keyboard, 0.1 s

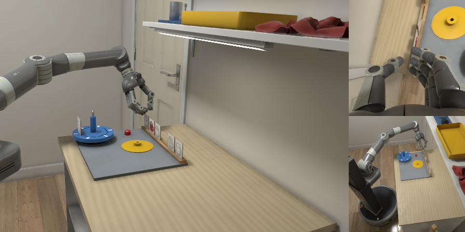R -113 417 1471, 51 81 -28, -77 30 -56, 14, tips 0 -20 176, 30 18 178, 0 18 178, -30 18 178. Base. Camera 541, 2 29 96, 100 -5 0

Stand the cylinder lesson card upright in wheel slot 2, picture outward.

> a1 f10 x9 thumb 0 2 0 index 0 -2 0 middle 0 -3 0 ring 0 -3 0
